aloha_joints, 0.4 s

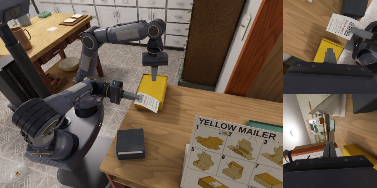R joints -15 33 54 120 64 -86 24, 449 33 177, 98 2 -19, -19 0 -98, 0. L joints -35 33 -34 51 8 102 -65, 512 135 219, -1 -17 -99, -95 -30 6, 0. Torso joints 374. Base. Camera 613 -465 710, -19 69 -70, 97 22 -5
[-0.619, 0.569, -0.593, 0.888, 0.132, 1.788, -1.132, 0.00, -0.260, 0.569, 0.939, 2.096, 1.109, -1.502, 0.424, 0.00, 0.374, 0.000, 0.000, 0.000]

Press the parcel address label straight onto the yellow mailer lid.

[-0.617, 0.566, -0.594, 0.890, 0.132, 1.787, -1.134, 0.00, -0.265, 0.572, 0.938, 2.093, 1.110, -1.506, 0.422, 0.00, 0.374, 0.000, 0.018, 0.000]
